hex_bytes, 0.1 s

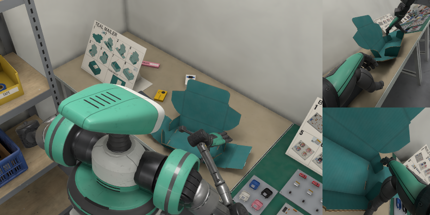R 240 1207 962, 16 99 -2, 68 -10 73, 96, tips 14 -36 105, 21 128 109, 4 129 110, -12 129 106, -30 123 86. L -123 1200 1125, 42 88 -21, -91 38 -18, 48, tips 15 -16 124, 21 -79 125, 4 -79 125, -13 -79 122, -28 -81 109. Base. Camera 1269, 0 70 72, 100 0 0

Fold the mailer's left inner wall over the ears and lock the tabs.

8008008008008008000008008008008008008008008008008008008008008008008257B97EE7DB7E28007F6800800800800800800800800800800800800800800800800800800
